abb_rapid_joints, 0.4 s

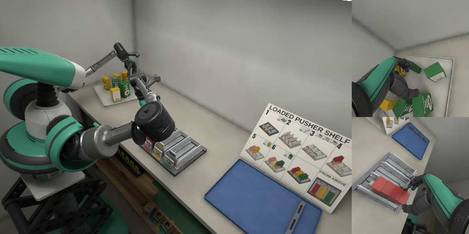R joints 149 50 -119 123 107 -108 156, 404 -220 164, 5 16 -99, -5 -99 -16, 51, tips 15 14 124, 24 80 126, 6 80 125, -10 40 66, -22 39 60. L joints 83 31 -39 73 31 -97 45, 686 282 150, -2 -4 -100, -88 -47 4, 63, tips 15 -8 124, 24 -86 126, 6 -86 126, -10 -40 66, -22 -39 59. Torso joints 189. Base. Camera -118 -769 772, 63 50 -60, 65 -75 6
T_ROB_R: MoveAbsJ [148.9,50.1,-118.9,122.9,106.6,-108.0,156.1], vmax, fine, tool0;
T_ROB_R: g_MoveTo 51.3;
T_ROB_R: Set_thumb [15.0,13.5,124.4];
T_ROB_R: Set_index [23.6,79.9,125.5];
T_ROB_R: Set_middle [6.1,79.9,125.3];
T_ROB_R: Set_ring [-9.7,40.1,65.7];
T_ROB_R: Set_little [-21.5,39.1,59.8];
T_ROB_L: MoveAbsJ [82.7,30.6,-39.1,72.5,31.2,-97.3,44.5], vmax, fine, tool0;
T_ROB_L: g_MoveTo 62.5;
T_ROB_L: Set_thumb [14.8,-8.3,124.5];
T_ROB_L: Set_index [24.1,-85.9,125.5];
T_ROB_L: Set_middle [6.1,-85.7,125.7];
T_ROB_L: Set_ring [-10.1,-40.4,65.7];
T_ROB_L: Set_little [-21.6,-38.9,59.4];
Set_torso [188.9];
Set_base [0.0,0.0,0.0];

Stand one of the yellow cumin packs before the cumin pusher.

T_ROB_R: MoveAbsJ [149.0,50.2,-118.8,122.9,106.7,-108.2,156.1], vmax, fine, tool0;
T_ROB_R: g_MoveTo 51.0;
T_ROB_R: Set_thumb [15.0,13.2,124.4];
T_ROB_R: Set_index [23.6,80.4,125.5];
T_ROB_R: Set_middle [6.1,80.4,125.3];
T_ROB_R: Set_ring [-9.7,40.1,65.5];
T_ROB_R: Set_little [-21.2,39.2,59.3];
T_ROB_L: MoveAbsJ [82.8,32.1,-38.2,69.8,26.3,-99.5,56.4], vmax, fine, tool0;
T_ROB_L: g_MoveTo 63.0;
T_ROB_L: Set_thumb [15.0,-8.0,124.5];
T_ROB_L: Set_index [24.0,-86.1,125.5];
T_ROB_L: Set_middle [6.1,-85.9,125.8];
T_ROB_L: Set_ring [-10.1,-40.4,65.1];
T_ROB_L: Set_little [-21.4,-38.8,59.4];
Set_base [-0.1,-0.1,0.0];
